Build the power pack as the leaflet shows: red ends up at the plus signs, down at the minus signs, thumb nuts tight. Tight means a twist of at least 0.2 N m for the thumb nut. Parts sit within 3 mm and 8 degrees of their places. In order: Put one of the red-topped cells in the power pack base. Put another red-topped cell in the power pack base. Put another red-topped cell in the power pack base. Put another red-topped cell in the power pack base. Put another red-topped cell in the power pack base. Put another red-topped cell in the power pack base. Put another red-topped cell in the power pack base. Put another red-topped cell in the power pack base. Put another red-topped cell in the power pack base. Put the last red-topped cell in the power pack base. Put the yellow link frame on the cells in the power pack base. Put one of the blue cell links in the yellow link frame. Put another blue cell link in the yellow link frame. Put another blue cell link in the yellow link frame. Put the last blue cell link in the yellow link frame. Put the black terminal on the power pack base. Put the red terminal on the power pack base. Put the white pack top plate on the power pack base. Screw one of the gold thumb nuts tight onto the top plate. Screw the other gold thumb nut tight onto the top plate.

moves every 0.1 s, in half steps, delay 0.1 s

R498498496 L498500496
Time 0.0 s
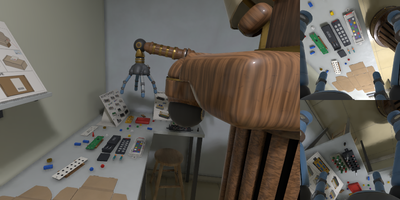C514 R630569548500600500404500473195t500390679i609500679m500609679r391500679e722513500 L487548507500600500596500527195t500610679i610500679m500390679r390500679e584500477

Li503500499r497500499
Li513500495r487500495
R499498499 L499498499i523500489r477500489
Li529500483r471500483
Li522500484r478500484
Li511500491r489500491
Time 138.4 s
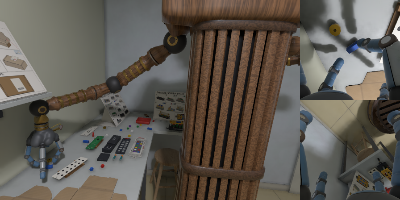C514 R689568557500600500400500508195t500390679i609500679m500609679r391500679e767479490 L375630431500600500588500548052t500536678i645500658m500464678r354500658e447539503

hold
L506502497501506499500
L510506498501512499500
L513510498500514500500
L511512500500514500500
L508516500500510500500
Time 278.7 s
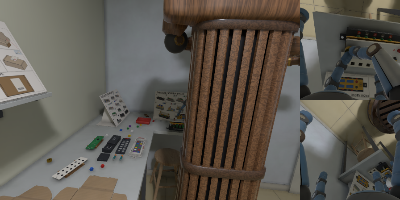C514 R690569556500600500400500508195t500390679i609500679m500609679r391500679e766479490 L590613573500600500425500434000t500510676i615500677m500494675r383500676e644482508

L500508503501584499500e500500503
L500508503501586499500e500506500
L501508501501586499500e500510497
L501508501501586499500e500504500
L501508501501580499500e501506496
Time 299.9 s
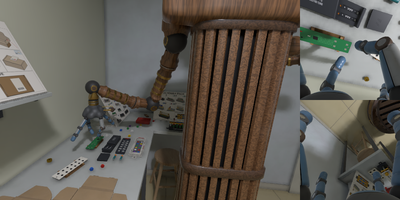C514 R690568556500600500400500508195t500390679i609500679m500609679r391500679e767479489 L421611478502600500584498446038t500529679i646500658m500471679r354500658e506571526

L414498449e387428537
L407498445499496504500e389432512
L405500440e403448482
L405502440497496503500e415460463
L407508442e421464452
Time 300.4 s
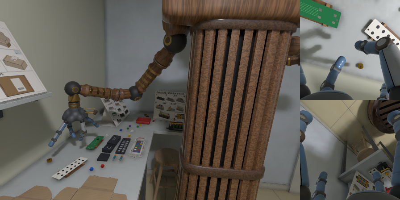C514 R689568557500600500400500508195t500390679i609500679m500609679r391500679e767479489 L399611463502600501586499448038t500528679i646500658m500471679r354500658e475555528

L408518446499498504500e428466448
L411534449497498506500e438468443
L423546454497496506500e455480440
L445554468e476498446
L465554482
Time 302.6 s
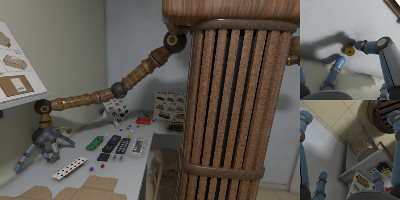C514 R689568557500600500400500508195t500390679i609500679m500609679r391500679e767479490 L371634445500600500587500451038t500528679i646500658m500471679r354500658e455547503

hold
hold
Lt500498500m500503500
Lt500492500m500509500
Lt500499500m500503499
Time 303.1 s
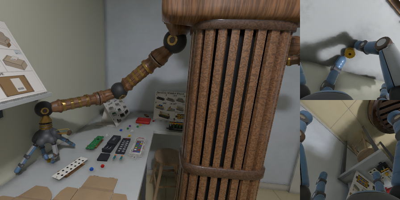C514 R689568557500600500400500508195t500390679i609500679m500609679r391500679e767479490 L371635445500600500587500451035t500527679i646500658m500473679r354500658e455548503

Lt500495498i497500503m500508496r503500502
Lt500496500i501500500m500504500r500500499
Lt500497501m500502501r499500499
Lt500502501m500498501
Lt500499498i499500501m500504497r501500502
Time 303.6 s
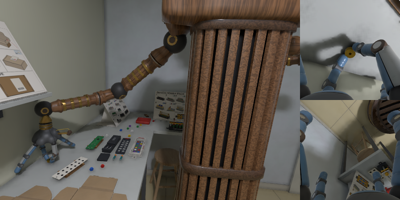C514 R689568557500600500400500508195t500390679i609500679m500609679r391500679e767479490 L371635445500600500587500451023t500521679i645500658m500479679r354500657e455548503

Lt500493496i495500504m500510495r507500506
Lt500491496i491500507m500512494r507500506
Li492500506m500510496r508500506
Li492500506r508500506
Li492500505m501510495r508500506
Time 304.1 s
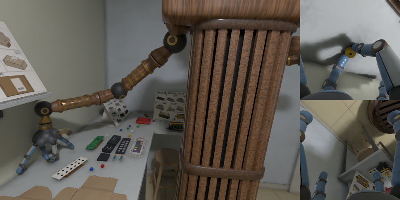C514 R689568557500600500400500508195t500390679i609500679m500609679r391500679e767479490 L371635445500600500587500451019t500520678i637500665m499481677r361500664e455548503

Li492500505r508500505
L501496499i492500505r508500505
L501478499i492500505r508500505
L500456497i491500505r508500505
L500432500r507500504e490482520
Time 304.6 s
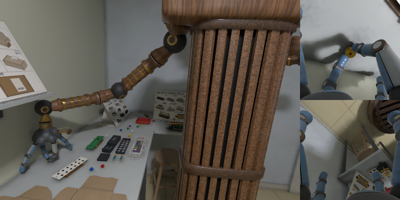C514 R689568557500600500400500508195t500390679i609500679m500609679r391500679e767479490 L371632445500600500587500451019t500520678i624500673m500481678r375500673e455548503

L506416503i495500502e490480529
L525420514501502499500i496500502
L544434532501504499500
L564452548500506497500i498500501r502500501
L579468559500506497500
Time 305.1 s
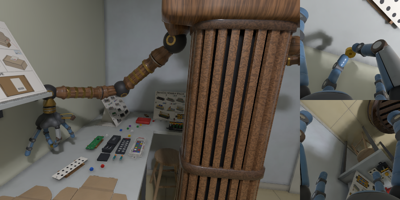C514 R689568556500600500400500508195t500390679i609500679m500609679r391500679e767479490 L377613450499600500586501449019t500520678i617500677m500481678r380500676e457546513

L585482564501508499500e576538562
L586490566501508499500e579536556
L588496564501508496500e584536547
L586498563501508496500e588536540
L583500563501508496500e591532534
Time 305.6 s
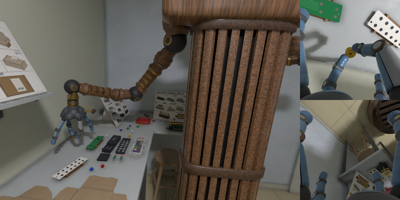C514 R689568557500600500400500508195t500390679i609500679m500609679r391500679e767479490 L397609467499600500583501444019t500520678i616500677m500481678r382500676e479557529

L583502563501508496500e592528530
L582502562503508497500e587514542
L582500562503508497500e574486570
L582500564501508496500e565458595
L585502567500506494500e576458586
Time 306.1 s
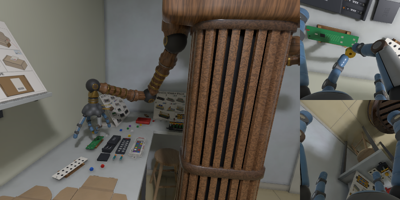C514 R689568556500600500400500508195t500390679i609500679m500609679r391500679e767479490 L421609486498600500578502437019t500520678i616500677m500481678r382500676e503562541

L588502567500508494500e593476558
L586500566500508497500e601486541
L585500564500508497500e605482536
L585500564500508497500e606476532
L585502564501508496500e607470528
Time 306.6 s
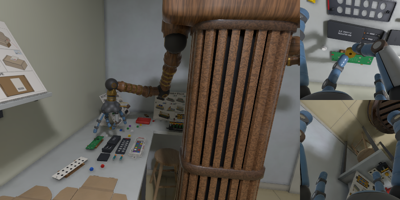C514 R690568557500600500400500508195t500390679i609500679m500609679r391500679e767479489 L444609505498600500573501432019t500520678i616500677m500481678r382500676e529554558

L585502567501508496500e607466525
L584502566500508497500e610460519
L584500566500508497500e611456515
L584500566500508497500
L584500566500508497500
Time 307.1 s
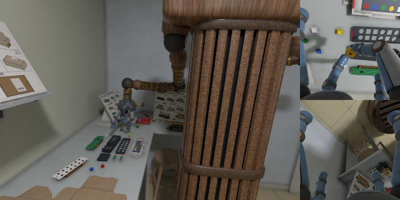C514 R690569557500600500400500508195t500390679i609500679m500609679r391500679e767479489 L467609524499600500568501427019t500520678i616500677m500481678r382500676e559544564

L582500564500508497500
L582500564500508497500
L583500563500508497500
L585500561499508499500e598438476
L585500559500508500500e594436472
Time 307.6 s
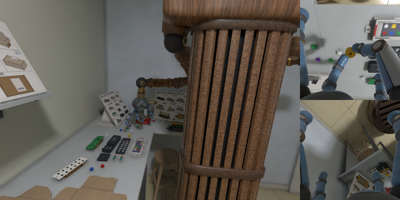C514 R690569557500600500400500508195t500390679i609500679m500609679r391500679e767479489 L490609542500600500562500422019t500520678i616500677m500481678r382500677e589531561

L586500557501508499500
L589500554501508499500
L590498553500508497500
L593498550499508499500
L593500550500508500500e570440447
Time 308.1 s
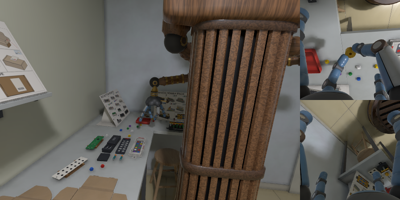C514 R690569556500600500400500508195t500390679i609500679m500609679r391500679e767479490 L515609558500600500556500417019t500520678i616500677m500481678r382500677e613515551

L593500550501510499500e562442451
L591500548501510499500e553448451
L587502547500508500500
L581502542500506500500
L568502535501506499500
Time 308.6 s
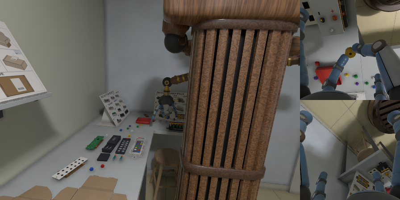C514 R690569557500600500400500508195t500390679i609500679m500609679r391500679e767479490 L540609572500600499549500413019t500520678i616500677m500481678r382500677e628501538

L557504530501506499500
L541506521
L522508512501502499500
L507508504
hold
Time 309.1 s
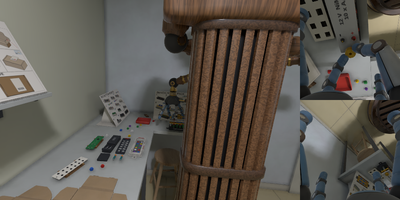C514 R690569557500600500400500508195t500390679i609500679m500609679r391500679e766479490 L552611578500600500546500411019t500520678i616500677m500481678r382500677e633497531

hold
hold
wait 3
L496500499
hold
hold
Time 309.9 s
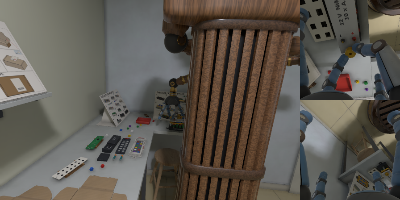C514 R690569557500600500400500508195t500390679i609500679m500609679r391500679e767479490 L552612578501600500546500411019t500520678i616500677m500481678r382500677e633497531

L497498497
hold
L499500499499500501500
hold
L497502497
L497506497
L499508499
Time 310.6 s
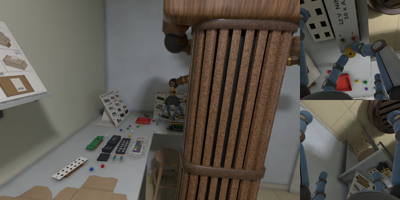C514 R690569557500600500400500508195t500390679i609500679m500609679r391500679e767479490 L552612578500600500546500411019t500520678i616500677m500481678r382500677e633497531

L499508499e500498503
hold
hold
hold
L497500497500544500500
